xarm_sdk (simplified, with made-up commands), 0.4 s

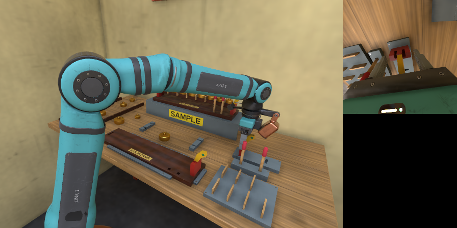R 744 -77 69, 0 0 -100, 91 41 0, 72. Base. Camera 147 -459 479, 48 78 -41, 85 -52 1
arm.set_servo_cartesian([744.0, -76.5, 69.5, 179.9, 0.0, 114.3])
arm.set_gripper_position(556)
base.move(0.0, 0.0, 0.0)

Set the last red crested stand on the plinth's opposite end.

arm.set_servo_cartesian([743.8, -76.5, 54.3, 179.9, -0.1, 114.3])
arm.set_gripper_position(246)
